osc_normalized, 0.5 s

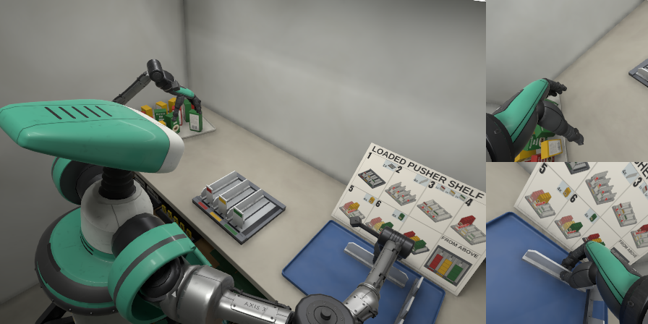R 629 -437 48, 0 1 -100, 99 12 0, 0, tips 15 38 124, 23 53 126, 7 53 125, -9 40 58, -21 41 53. L 481 377 228, 0 0 -100, -100 0 0, 96, tips 15 12 123, 21 -106 124, 4 -106 125, -13 -107 122, -28 -104 102. Base. Camera -44 -524 772, 55 58 -60, 75 -65 6

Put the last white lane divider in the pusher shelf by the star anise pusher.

[-0.002, 0.000, 0.236, 0.000, 0.000, 0.000, 1.00, 0.000, 0.000, 0.000, 0.000, 0.000, 0.000, 0.000, 0.000, 0.000, -0.004, 0.012, -0.009, -0.001, 0.004, -0.006, 0.000, 0.000, 0.000, 0.000, 0.000, 0.000, -1.00, 0.000, 0.000, 0.000, 0.000, 0.000, 0.000, 0.000, 0.000, 0.000, 0.000, 0.000, 0.000, 0.000, 0.000, 0.000, 0.000, 0.000, 0.000]
